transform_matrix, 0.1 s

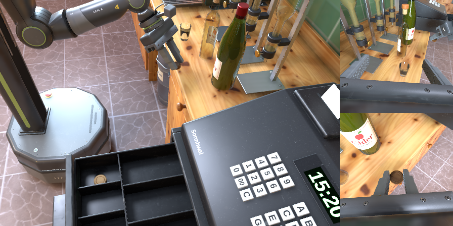R 557 -329 82, 51 -38 -77, -61 -79 -1, 27. L 603 6 173, 46 -83 -31, -88 -47 -7, 110. Camera 444 -969 631, 10 63 -77, 99 -10 5
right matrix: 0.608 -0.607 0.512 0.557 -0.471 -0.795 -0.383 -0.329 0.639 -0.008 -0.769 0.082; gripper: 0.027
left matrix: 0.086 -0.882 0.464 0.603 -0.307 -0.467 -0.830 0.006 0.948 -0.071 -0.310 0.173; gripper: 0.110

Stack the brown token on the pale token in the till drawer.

right matrix: 0.551 -0.694 0.464 0.528 -0.537 -0.720 -0.439 -0.377 0.639 -0.008 -0.769 0.089; gripper: 0.000
left matrix: 0.085 -0.881 0.465 0.602 -0.307 -0.467 -0.829 0.005 0.948 -0.072 -0.310 0.173
